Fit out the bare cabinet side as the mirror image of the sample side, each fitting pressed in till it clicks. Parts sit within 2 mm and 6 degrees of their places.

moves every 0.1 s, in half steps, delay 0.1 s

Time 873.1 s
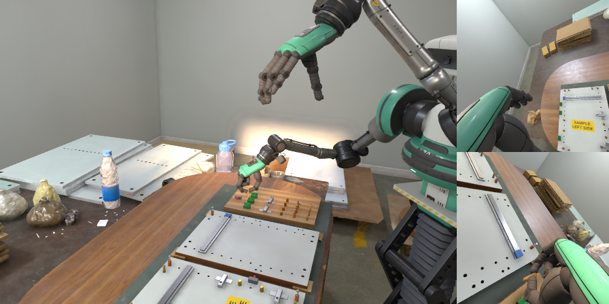C519 R516647547495600500402495480000t518535606i519554608m507545564r490542557l478542552e618618577 L532529419499600500597500524096t515512623i521394624m504394625r487393622l472396602e616538406

R391518466500520504500
R393524465500520504500
R399530465500518504500
R425544472502516502500
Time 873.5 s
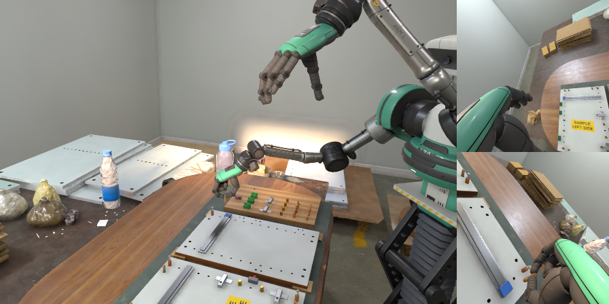C519 R494651541493600500400493495000t518535606i519554608m507545564r490542557l478542552e601613561 L532529419499600500597500524096t515512623i521394624m504394625r487393622l472396602e616538406

R452554481502512502500
R479554490
R495540493
R502524498
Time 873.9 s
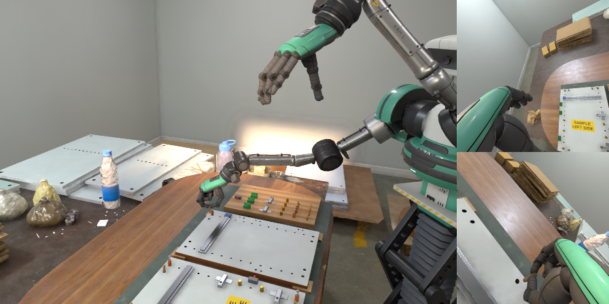C519 R484660539493600500400493502000t518535606i519554608m507545564r490542557l478542552e595609553 L532530418500600500597500524096t515512623i521394624m504394625r487393622l472396602e616538406

hold
hold
hold
R502500498
hold
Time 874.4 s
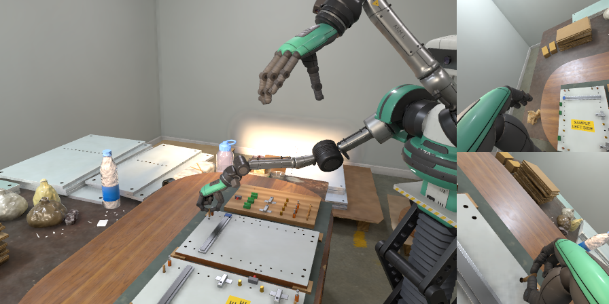C519 R484662538492600500400492502000t518535606i519554608m507545564r490542557l478542552e596610553 L532529418500600500597500524096t515512623i521394624m504394625r487393622l472396602e616538406

R500502498500500502500
R498506498502500504500
R498508496502500504500
R500508498502500504500
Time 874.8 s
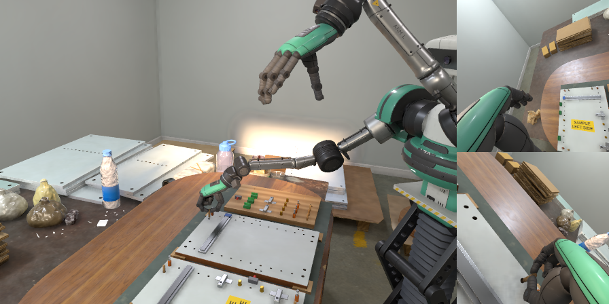C519 R484663538491600501400491502000t518535606i519554608m507545564r490542557l478542552e596610553 L532529419500600500597500524096t515512623i521394624m504394625r487393622l472396602e616538406

R500506500
R500506502
R500504500
R500502500
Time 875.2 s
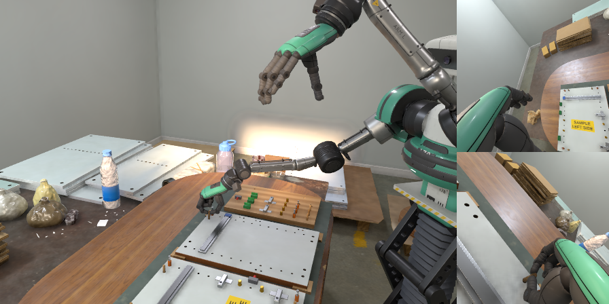C519 R484664538489599501401489502000t518535606i519554608m507545564r490542557l478542552e596611553 L532529418500600500597500524096t515512623i521394624m504394625r487393622l472396602e616538406

hold
hold
Rt501503499i501497498r500501500
Rt500501500i500499500r500501500
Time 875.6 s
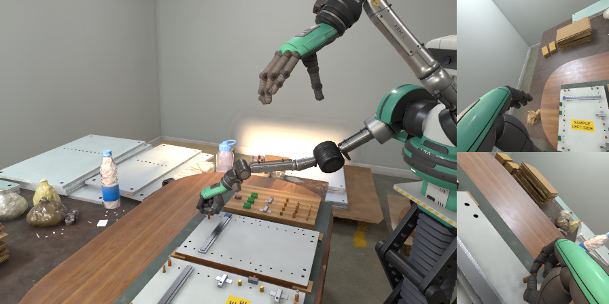C519 R484664538489599501401489502000t518535606i519554608m507545564r490542557l478542552e596611553 L532529418499600500597500524096t515512623i521394624m504394625r487393622l472396602e616538406

Rt500499500i500501500r500499500
Rt500498500r500499500
Rt500498500i500502500
Rt500497500i500503500
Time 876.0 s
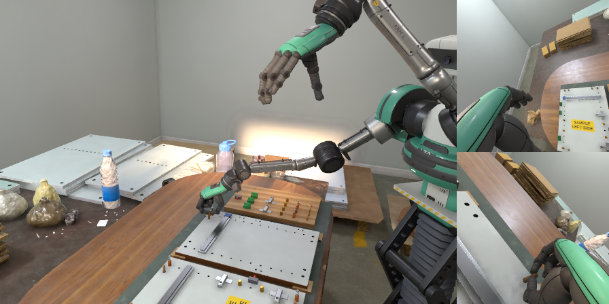C519 R484664538489599501401489502001t518534606i519555608m507545564r490541558l478542552e596611553 L532529418500600500597500524096t515512623i521394624m504394625r487393622l472396602e616538406

Rt500494500i499508500m500499502r500500502l500499501
Rt500496500i499508499m500499505r500500503l500500503
Rt500499500m500500506r500499503l500498505
Rm499500506r500500502l500499503
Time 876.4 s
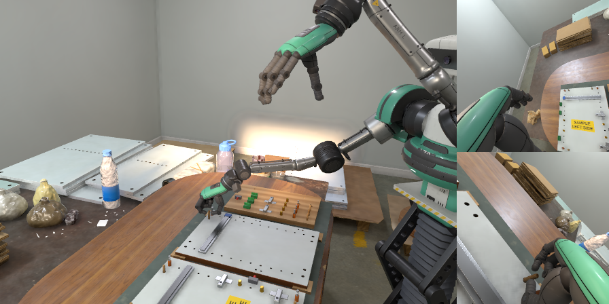C519 R484664538489599501401489502009t518529606i518563608m507544568r490541560l478541554e596611553 L532529418500600500597500524096t515512623i521394624m504394625r487393622l472396602e616538406

R500498500m499500505r500500502
R500490500r500500502l501500502
R500482500m500500502
R502476500r500500502
